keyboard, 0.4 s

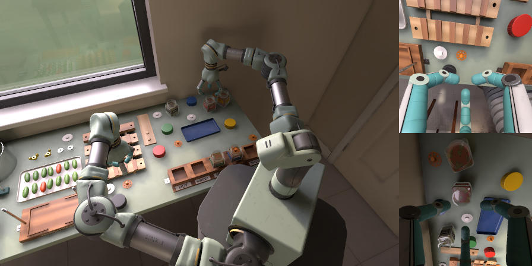R 60 791 958, 0 100 0, -2 0 -100, 62, tips 0 -39 141, 34 19 141, -34 19 141. L -290 776 486, 0 100 0, 54 0 84, 25, tips 0 21 132, 18 -10 132, -18 -10 132. Base. Camera 929, 1 76 65, 100 -1 0

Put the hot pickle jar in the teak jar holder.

R> d2 f17 w6 e1 L> a10 f10 w1 q3
